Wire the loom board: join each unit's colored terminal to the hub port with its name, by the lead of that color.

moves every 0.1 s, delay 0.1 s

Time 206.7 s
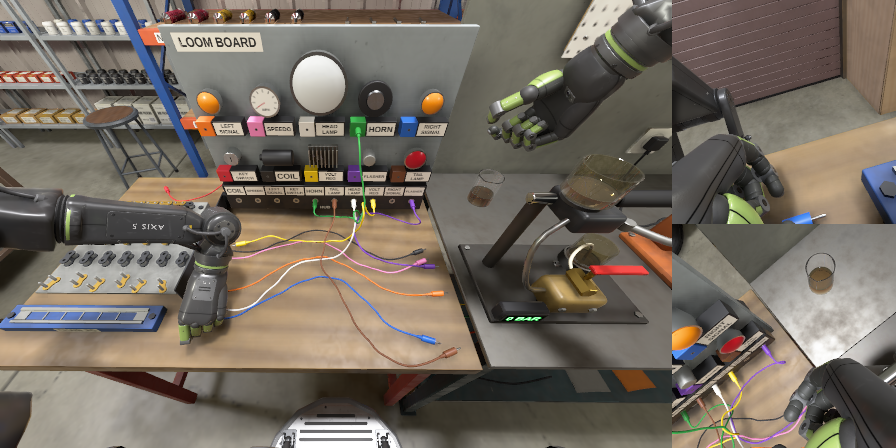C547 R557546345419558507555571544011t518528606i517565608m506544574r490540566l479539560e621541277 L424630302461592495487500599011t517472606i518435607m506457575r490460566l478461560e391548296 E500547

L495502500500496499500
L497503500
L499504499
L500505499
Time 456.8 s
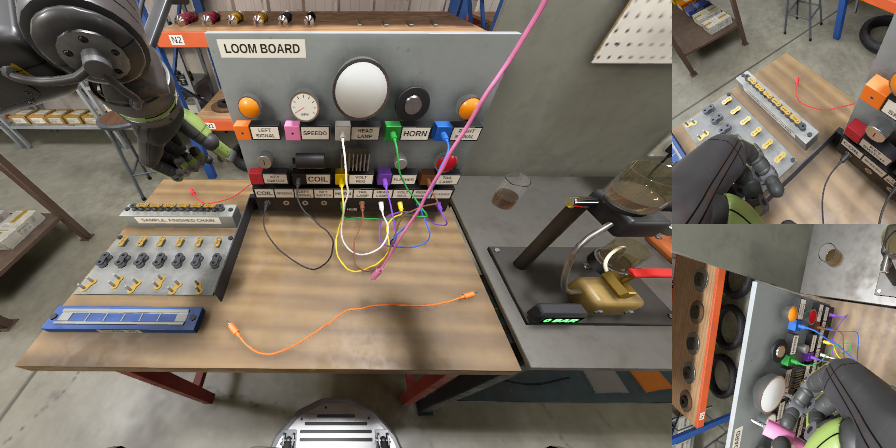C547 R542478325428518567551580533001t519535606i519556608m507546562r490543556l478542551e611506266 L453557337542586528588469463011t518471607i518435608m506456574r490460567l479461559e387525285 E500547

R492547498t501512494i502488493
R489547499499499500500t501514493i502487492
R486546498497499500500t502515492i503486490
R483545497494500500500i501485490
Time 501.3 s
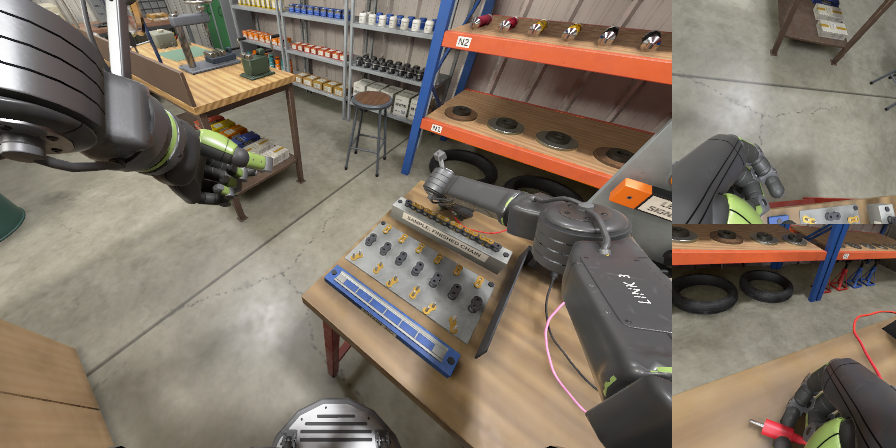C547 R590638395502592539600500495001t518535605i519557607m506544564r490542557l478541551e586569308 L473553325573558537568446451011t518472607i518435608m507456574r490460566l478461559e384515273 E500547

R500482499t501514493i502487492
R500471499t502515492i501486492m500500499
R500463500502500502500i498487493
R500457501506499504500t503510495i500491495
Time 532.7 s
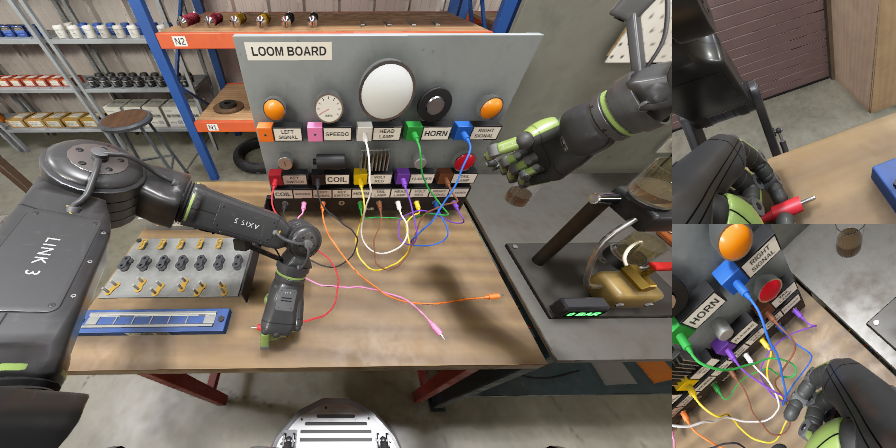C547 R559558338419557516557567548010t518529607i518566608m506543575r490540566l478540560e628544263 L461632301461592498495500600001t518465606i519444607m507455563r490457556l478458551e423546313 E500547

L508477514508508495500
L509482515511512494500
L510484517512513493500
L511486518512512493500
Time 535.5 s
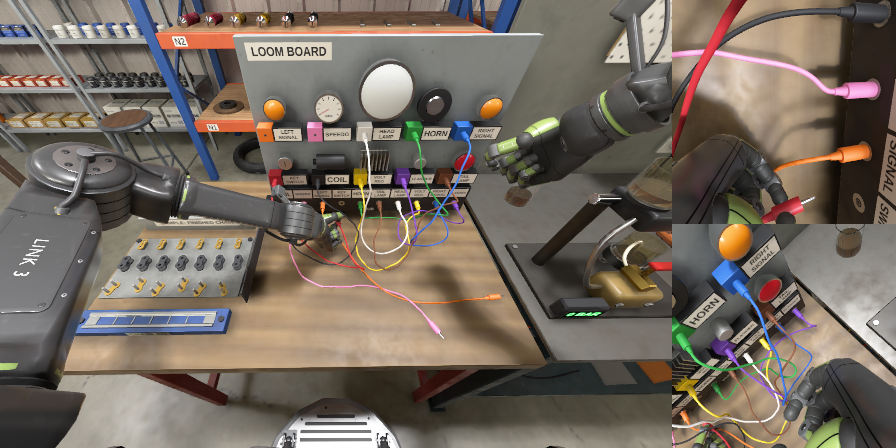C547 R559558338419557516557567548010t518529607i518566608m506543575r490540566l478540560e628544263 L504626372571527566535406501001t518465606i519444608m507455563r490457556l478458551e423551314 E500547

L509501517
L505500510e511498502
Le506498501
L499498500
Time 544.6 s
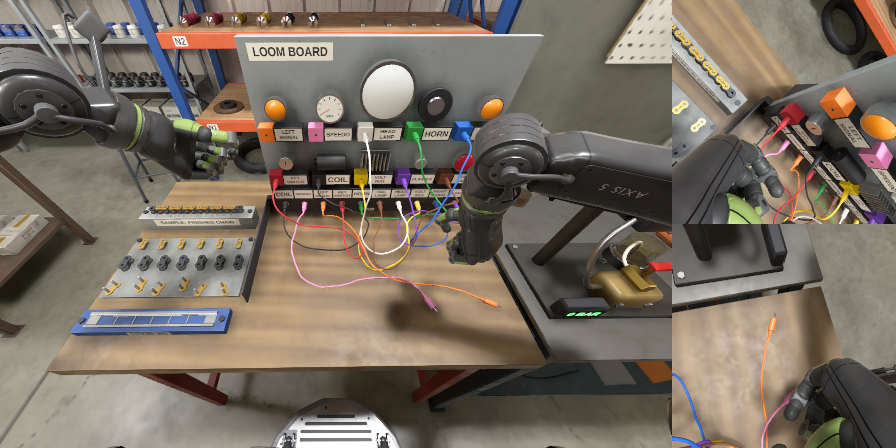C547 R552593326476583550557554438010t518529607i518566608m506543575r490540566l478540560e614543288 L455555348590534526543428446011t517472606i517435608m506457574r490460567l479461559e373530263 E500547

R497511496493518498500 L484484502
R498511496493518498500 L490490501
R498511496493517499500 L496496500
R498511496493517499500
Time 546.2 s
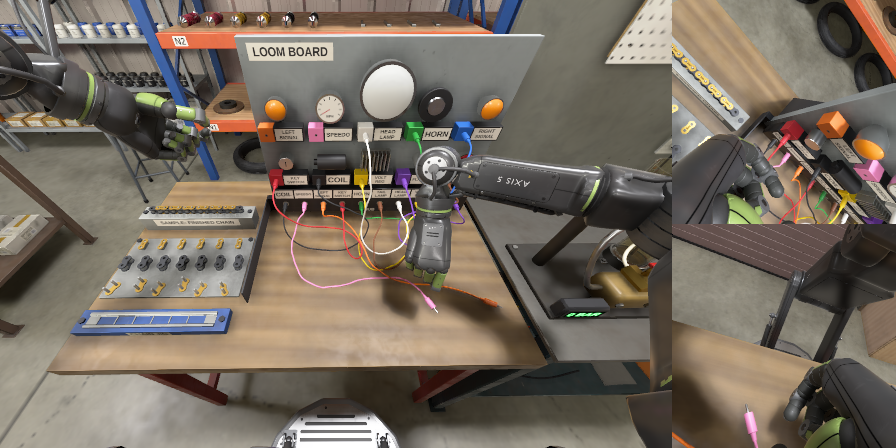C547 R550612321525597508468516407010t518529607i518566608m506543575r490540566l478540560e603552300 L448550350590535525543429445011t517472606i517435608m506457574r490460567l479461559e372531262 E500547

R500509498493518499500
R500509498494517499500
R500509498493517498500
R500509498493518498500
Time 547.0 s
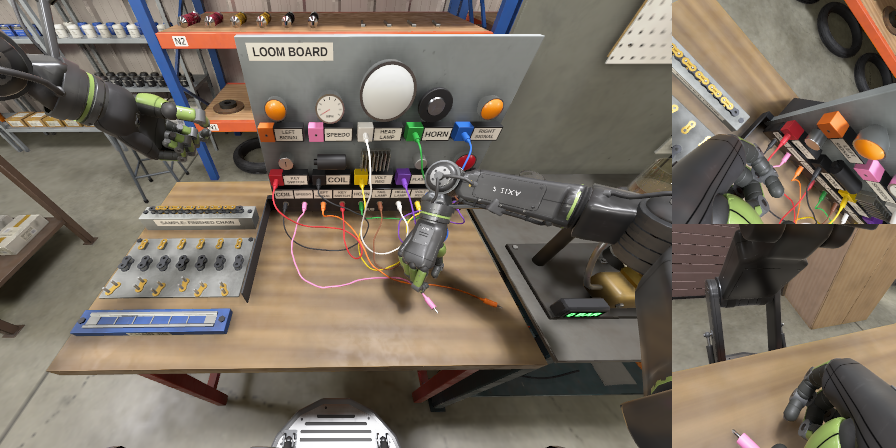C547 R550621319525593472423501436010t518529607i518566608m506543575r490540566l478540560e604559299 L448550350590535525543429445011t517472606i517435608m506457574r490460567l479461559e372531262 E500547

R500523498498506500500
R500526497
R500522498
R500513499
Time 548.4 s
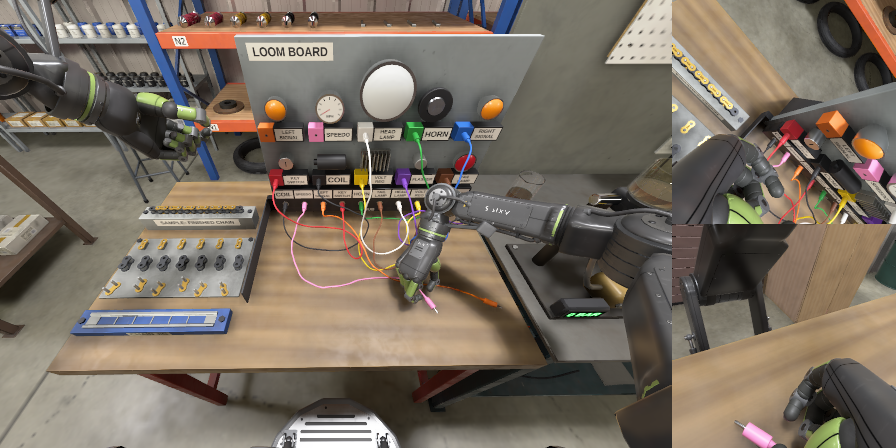C547 R550632318524592469420500440010t518529607i518566608m506543575r490540566l478540560e603565299 L449549350590535525543429445011t517472606i517435608m506457574r490460567l479461559e372531262 E500547

R501500499
R502500497
R504501496
R505501496
R505501495
R504501495
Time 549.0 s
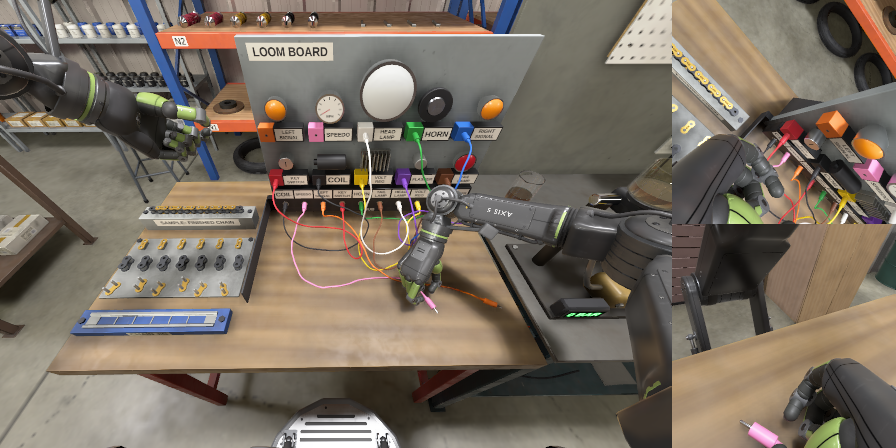C547 R551633317524592469420500440010t518529607i518566608m506543575r490540566l478540560e604565297 L449549350590535525543429445011t517472606i517435608m506457574r490460567l479461559e373531262 E500547

R504502495
R504502496
R503502497
R502503498
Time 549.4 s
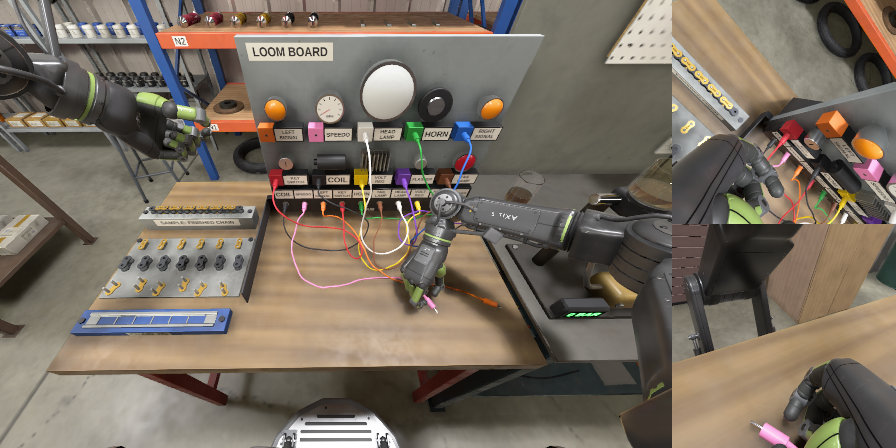C547 R553634316524592469420500440010t518529607i518566608m506543575r490540566l478540560e605565296 L449549350590535525543429445011t517472606i517435608m506457574r490460567l479461559e372531262 E500547

R501505499
R500505499
R500504499
R500504499
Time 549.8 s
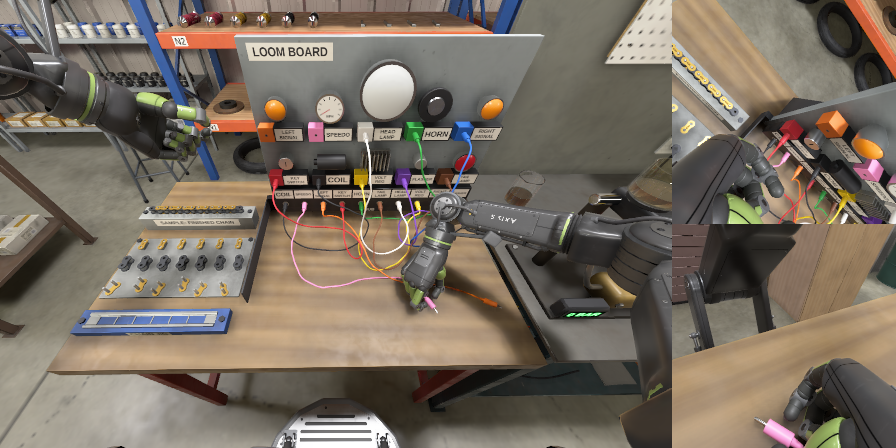C547 R553636315524592469420500440010t518529607i518566608m506543575r490540566l478540560e605566296 L449549350590535525543429445011t517472606i517435608m506457574r490460567l479461559e372531262 E500547

R500505499
R501505499
R500499499
R501499499
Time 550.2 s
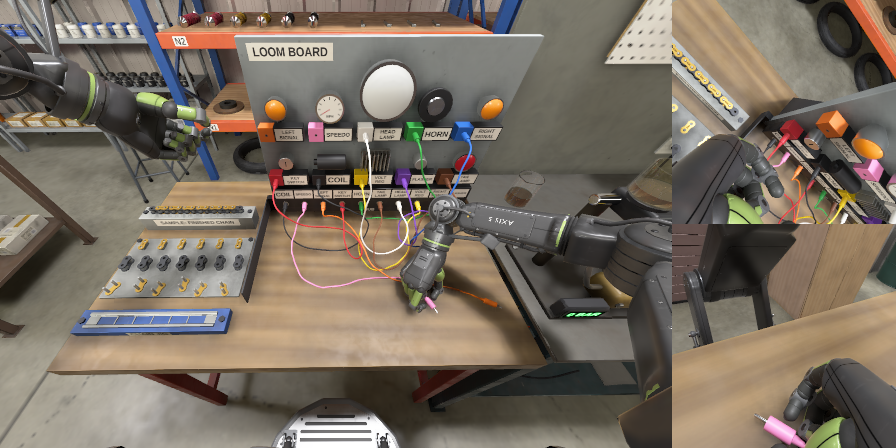C547 R553638316523592469420500440010t518529606i518566608m506543575r490540566l478540560e605567297 L449549350590535525543429445011t517472606i517435608m506457574r490460567l479461559e373531262 E500547

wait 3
Rt499499500
Rt500502500i500497500
Rt500505500i500495500
Ri500495500
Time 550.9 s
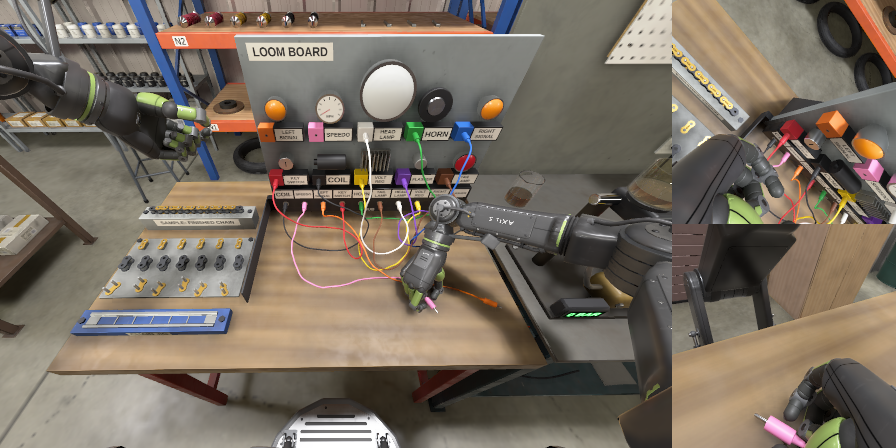C547 R553638315524592469420500440009t518529607i518564608m506543575r490540566l478540560e605567296 L449549350590535525543429445011t517472606i517435608m506457574r490460567l479461559e373531262 E500547

Ri501495500
Ri501495500
Rt500501500i501495500
Rt500498499i500499499
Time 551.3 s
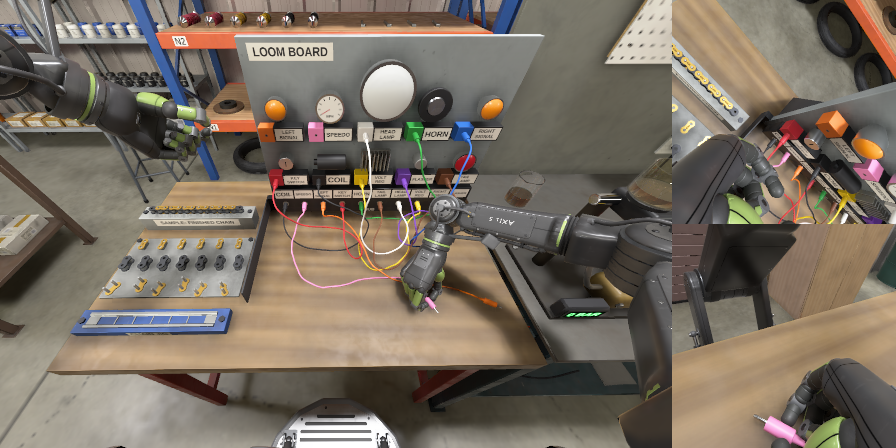C547 R553638315524592469420500440002t518533607i519559608m506543575r490540566l478540560e605567296 L449549350590535525543429445011t517472606i517435608m506457574r490460567l479461559e373531262 E500547

Rt500501498i500498498m500500498r500500498l501500499
Rt500504497i500496497m500500497r500500497l501500497
R500500499t500503499i500498499m500500497r500500497
Ri500498500m500500497r500500497l500500498
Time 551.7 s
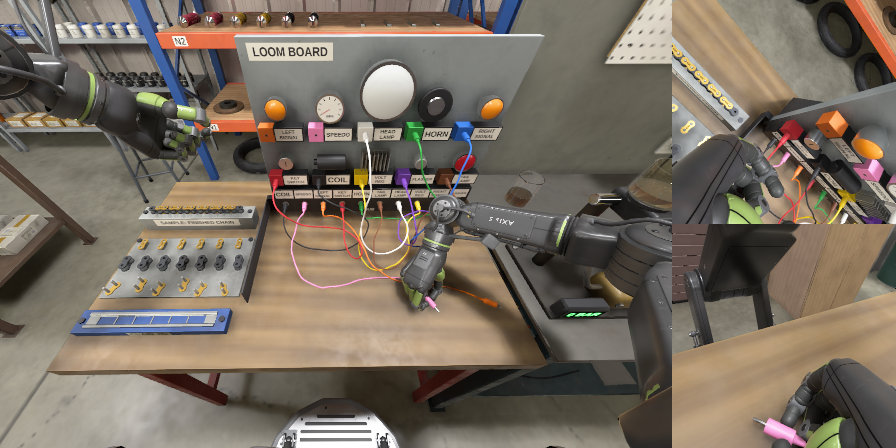C547 R553638315524592469420500440001t518534605i518557607m506543572r490540564l479540558e605567296 L449549350590535525543429445011t517472606i517435608m506457574r490460567l479461559e372531262 E500547

Rm500500497r500500497l500500498
Rm500500497r500500497l500500498
Rt500503499i500497499m500500497r500501498l500501498
R500494499t500506497i501494497r500501498l500501498
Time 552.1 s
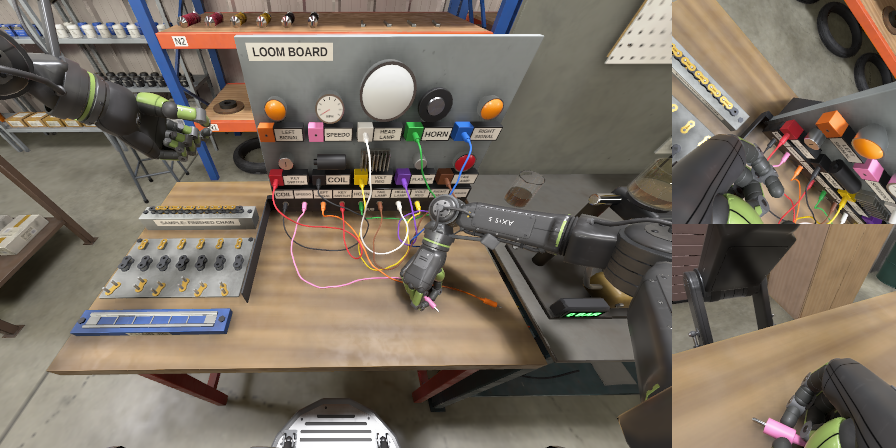C547 R553638315523592469420500440001t518534606i518557608m506543569r490540561l479540555e605567297 L449549350590535525543429445011t517472606i517435608m506457574r490460567l479461559e372531262 E500547

R499487500t501510495i502490494m500501498
R497477503t501509496i502491495m500501497r500501498l500501498
R493469505t501505498i501494497r500501498l500501498
R489468506501496500500m500501497r500501498
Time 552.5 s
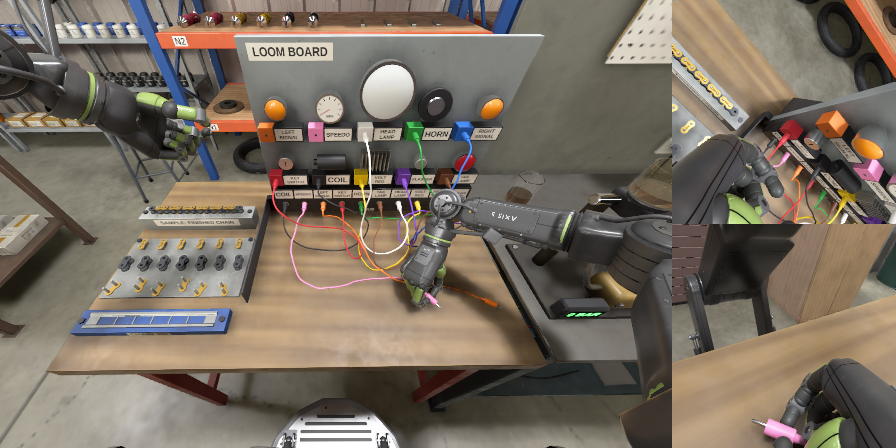C547 R552631316524592469420500440001t517535605i519557607m506544565r490541558l478541553e605563297 L449549350590535525543429445011t517472606i517435608m506457574r490460567l479461559e372531262 E500547

R487471507503490499500r499501498l500500499
R486474507503486498500
R485475507504483498500
R484477507504482498500
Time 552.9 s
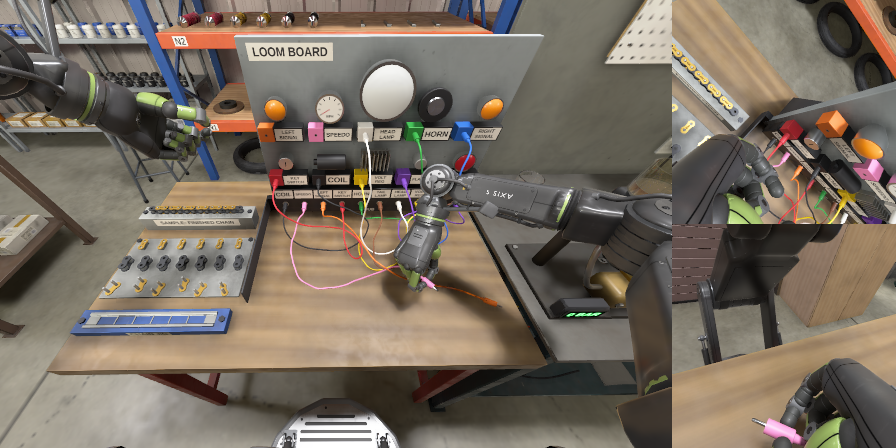C547 R546619320530593476430504428001t518534606i519557608m506545563r490542556l478542551e598558303 L449549350590535525543429445011t517472606i517435608m506457574r490460567l479461559e372531262 E500547

R483477508504482498500
R482477509504482498500
R481478508504482499500
R480479508504482499500e470480513
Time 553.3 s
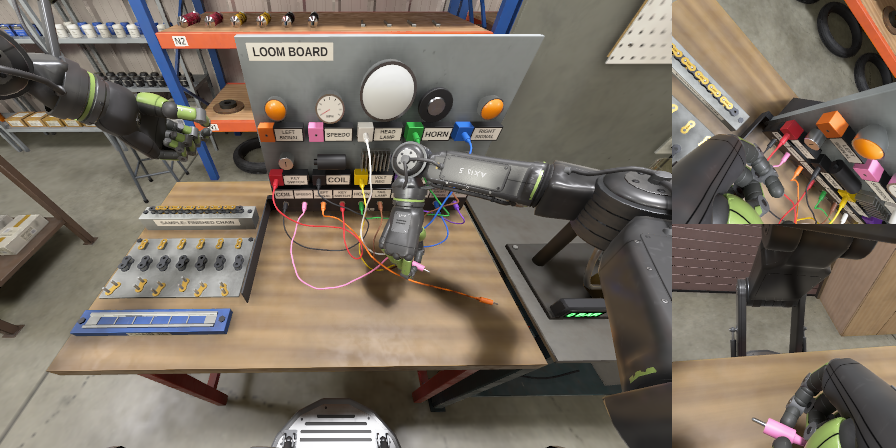C547 R539610325536593491452511413001t518534606i519557608m506545563r489542556l478541551e587552309 L449549350590535525543429445011t517472606i517435608m506457574r490460567l479461559e373531262 E500547

R480479509504482498500e468474511
R479479509504482498500e466473509
R479480509504482498500e465471506
R478480509505482499500e464470504
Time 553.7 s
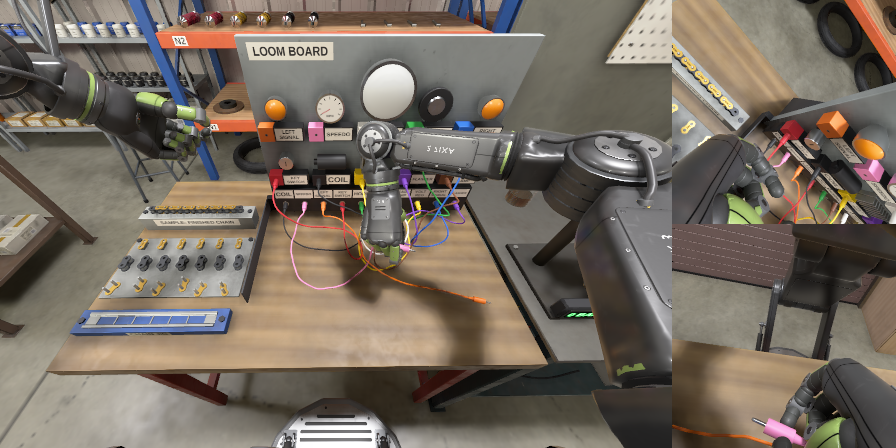C547 R529600330539592509481517403001t518534606i519557608m506545563r489542556l478541551e573540313 L449549350590535525543429445011t517472606i517435608m506457574r490460567l479461559e373531262 E500547

R479482510505482499500e467478502
R479482510504482498500
R479483510504482498500
R478483510504482499500e470486498
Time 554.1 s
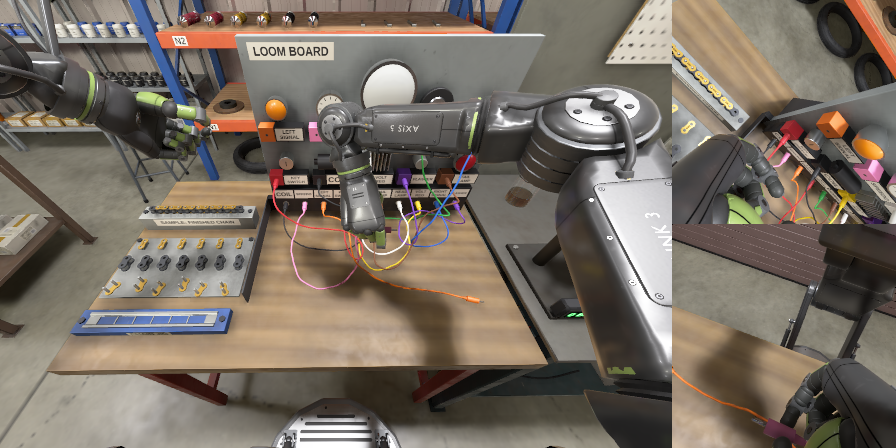C547 R520593335537590523505523403001t518534606i519557608m506545563r489542556l478541551e560532313 L449549350590535525543429445011t517472606i517435608m506457574r490460567l479461559e373531262 E500547

R479485510505483499500
R480485510505482498500
R480486510504482498500
R481487511504482498500e479503499
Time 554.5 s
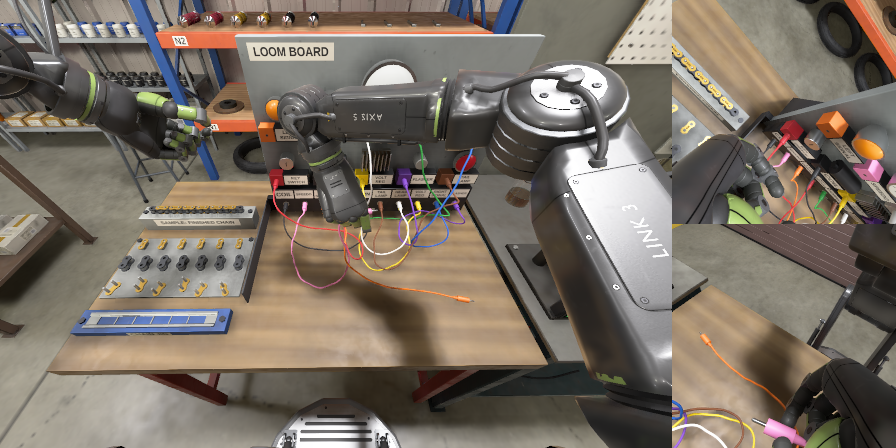C547 R511587340531587538531528409001t518535606i519557608m506545563r489542556l478541551e549528312 L449549350590535525543429445011t517472606i517435608m506457574r490460567l479461559e373531262 E500547

R482488511505482498500e482507500
R483489511505482499500r500501499e484508501
R484489511504482499500
R485490511504482498500
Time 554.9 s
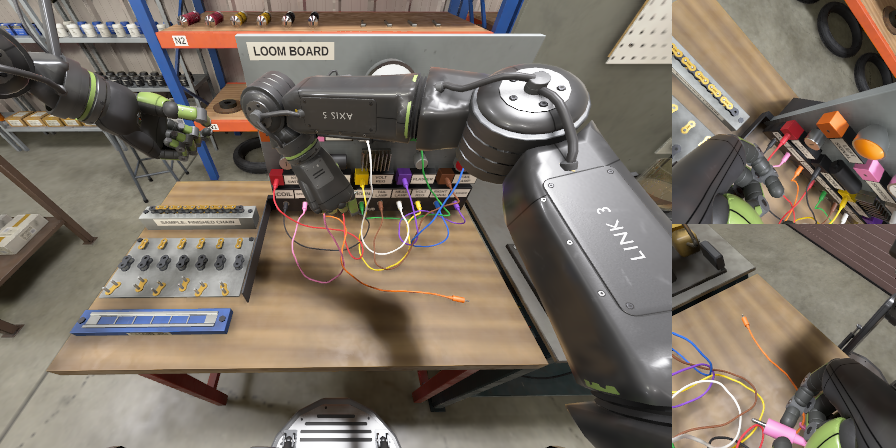C547 R502582346521584550554532423001t518535606i519557608m506545563r490543556l478541551e542530312 L449549350590535525543429445011t517472606i517435608m506457574r490460567l479461559e373531262 E500547

R486491512505482498500
R487492512505482499500
R489492512505482498500
R490493513505482498500
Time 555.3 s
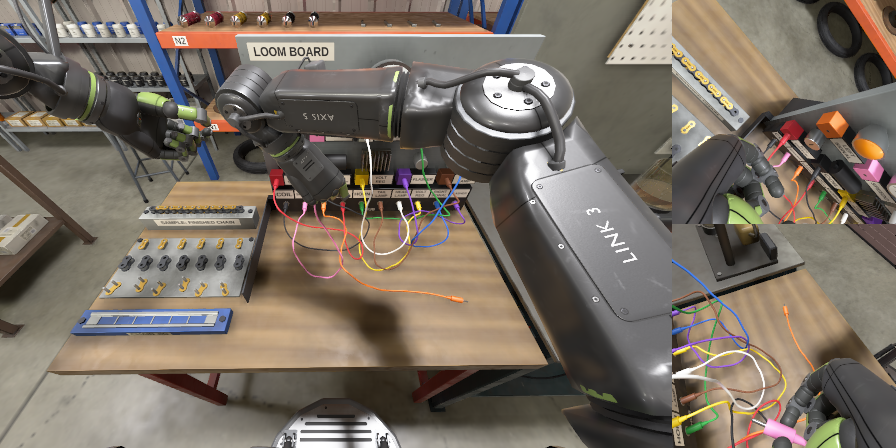C547 R495579352508580559574535442001t518535606i519557608m506545563r490543556l478541551e539527310 L449549350590535525543429445011t517472606i517435608m506457574r490460567l479461559e373531262 E500547

R491494513504482499500e498500500
R492495514504482499500e502505502
R494496514505482498500e504505503
R496496514505483498500e507505503
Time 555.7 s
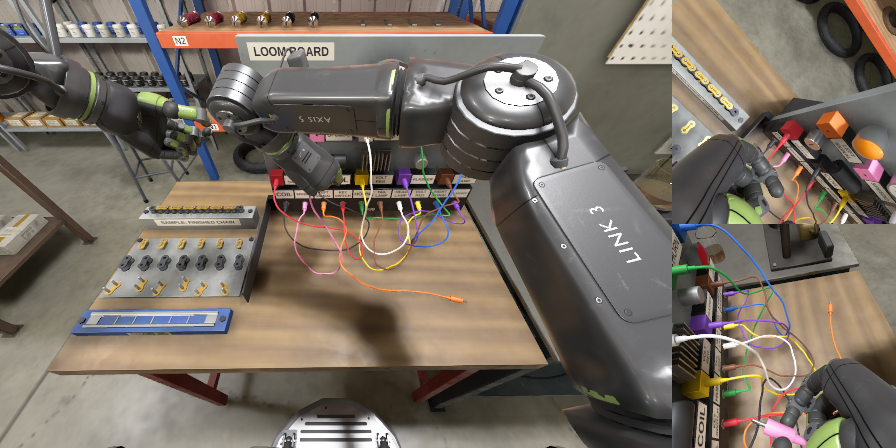C547 R490576359493576564587536467001t518535606i519557608m506545563r490543556l478541551e540527311 L449549350590535525543429445011t517472606i517435608m506457574r490460567l479461559e373530262 E500547

R496496514504483499500e508504503
R498497515504483499500e511504503
R499497515504484499500e512507504
R500498517503488499500e506509504
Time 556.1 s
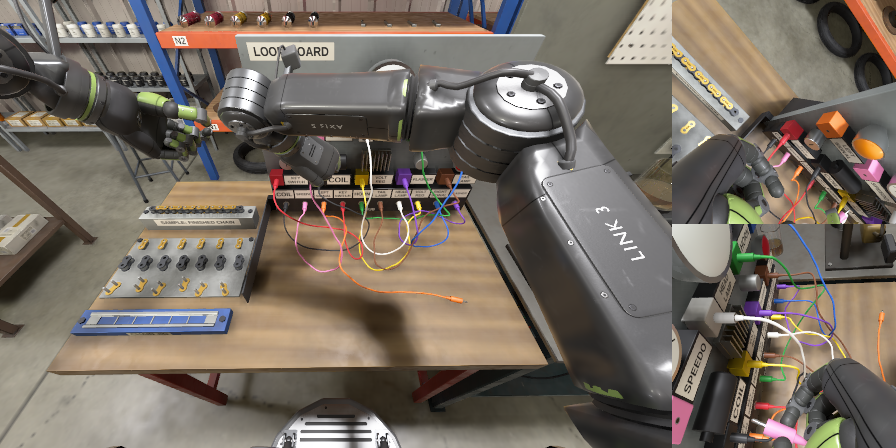C547 R488575366478573565593535492001t518535606i519557608m506545563r490543556l478541551e545530312 L449549350590535525543429445011t517472606i517435608m506457574r490460567l479461559e373531262 E500547

R500499522502494499500
R500498522
R500499518t501505498i501494496e491509501
R501499510
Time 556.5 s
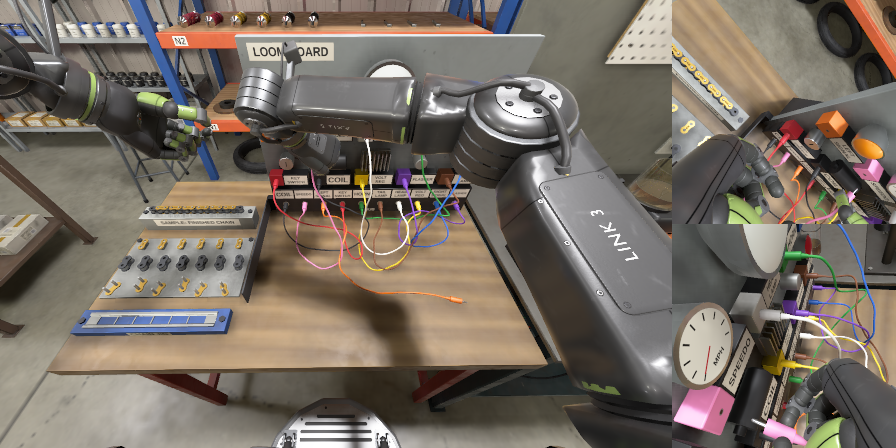C547 R487575375474572564594534501001t518534606i519557608m506545563r490543556l478541551e543533313 L449550350590535525543429445011t517472606i517435608m506457574r490460567l479461559e373531262 E500547

hold
Ri501494497
hold
hold
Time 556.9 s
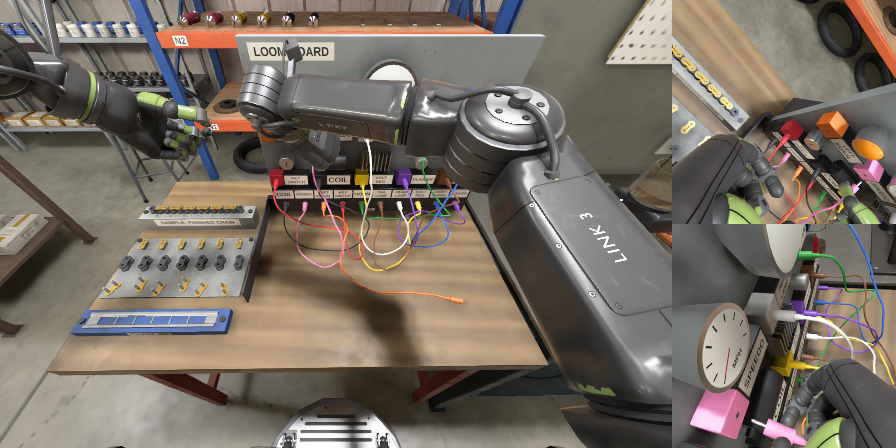C547 R487575377474572564594534501001t518534606i519556607m506545563r490543556l478541551e542533313 L449549350590535525543429445011t517472606i517435608m506457574r490460567l479461559e373531262 E500547

hold
R501499500
R501499502
R501499503
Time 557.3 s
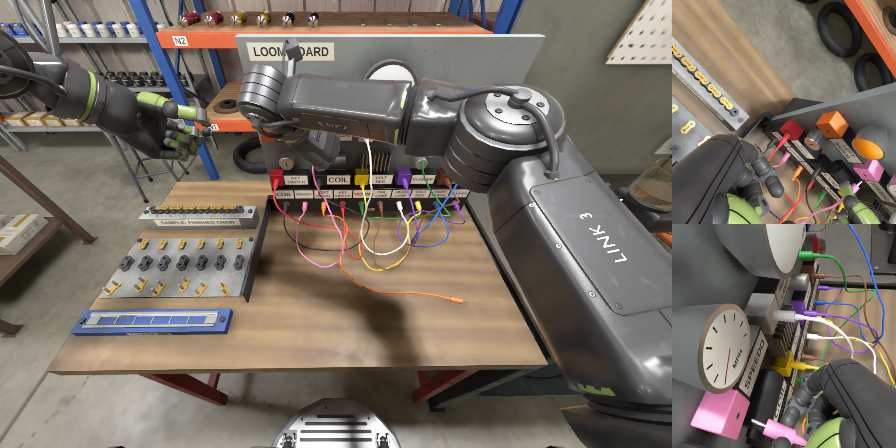C547 R487575378474572565594534500001t518534606i519557607m506545563r490543556l478541551e542533313 L449550350590535525543429445011t517472606i517435608m506457574r490460567l479461559e373531262 E500547

R501498504
R502498504
R502498503
R502499503
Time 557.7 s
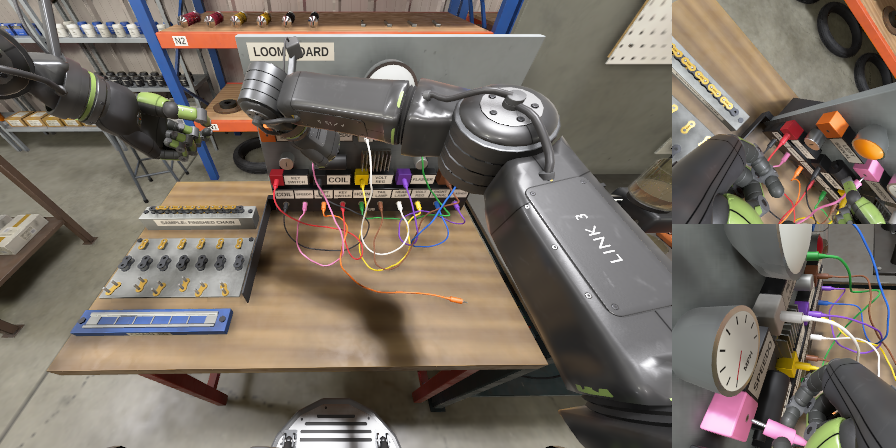C547 R487575380474572564594534501001t518534606i519557607m506545563r490543556l478541551e541534313 L449550350590535525543429445011t517472606i517435608m506457574r490460567l479461559e373531262 E500547

R502498503
R502498502
R502496500
R502494500
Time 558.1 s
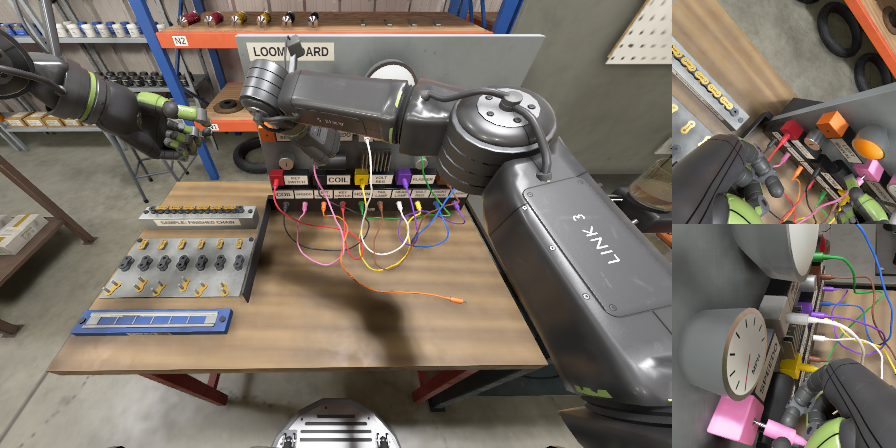C547 R487574381474572564594534501001t518534606i519557607m506545563r490543556l478541551e541534312 L449550350590535525543429445011t517472606i517435608m506457574r490460567l479461559e373531262 E500547

R503492500
R503493500t501506497
R503495501t502508496i502492495
R502497502t502509495i502490494
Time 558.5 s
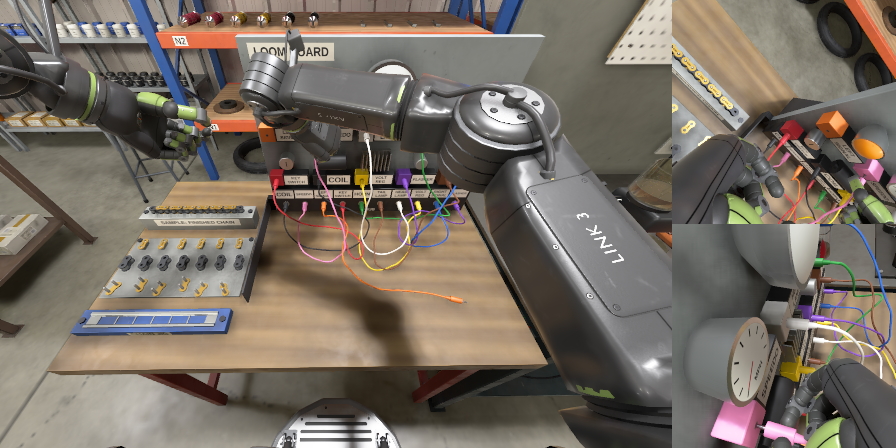C547 R487573381474572564594534500001t518534606i519557607m506545563r490543556l478541551e541533312 L449549350590535525543429445011t517472606i517435608m506457574r490460567l479461559e373531262 E500547

Rt502511495i502489494
Rt501513493i502486492
Rt501515492i503485491
Rt502515492
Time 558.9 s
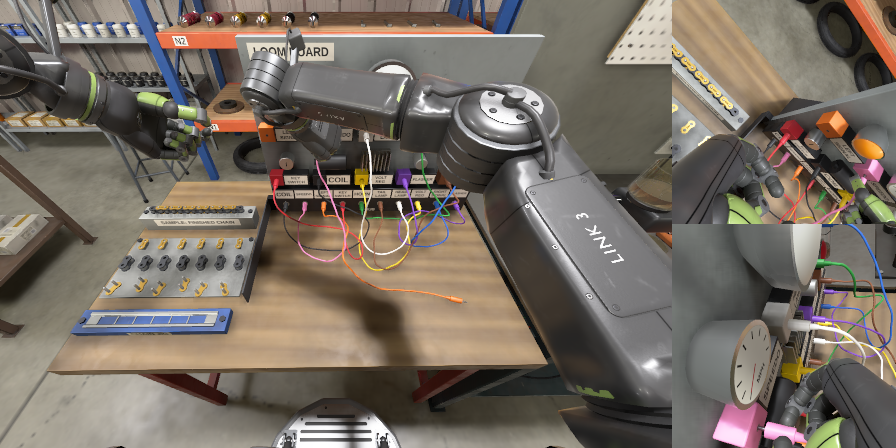C547 R488573382474572564594534500001t517535606i520557608m506545563r490543556l478541551e540533312 L449550350590535525543429445011t517472606i517435608m506457574r490460567l479461559e373531262 E500547

Ri502484490
hold
R501498498
R501498496
